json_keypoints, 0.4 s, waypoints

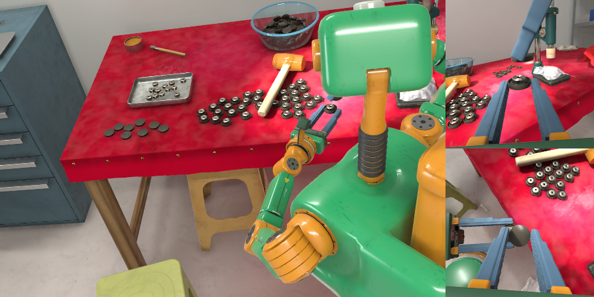R 370 -300 181, 50 6 -87, 11 -99 0, 33. L 374 -277 127, 25 -97 -1, -97 -25 -1, 33. Camera -294 502 960, 63 -41 -66, -65 -74 -16
{"right": {"points": [310.6, -306.3, 284.7, 367.0, -273.4, 180.6, 373.1, -326.0, 180.7]}, "left": {"points": [344.2, -161.3, 128.7, 348.7, -284.1, 127.0, 400.0, -270.8, 127.4]}}

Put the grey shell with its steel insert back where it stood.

{"right": {"points": [294.4, -359.5, 254.5, 355.3, -341.7, 150.2, 352.1, -386.7, 150.4]}, "left": {"points": [344.8, -160.8, 128.3, 352.9, -282.6, 126.5, 396.7, -271.3, 126.7]}}
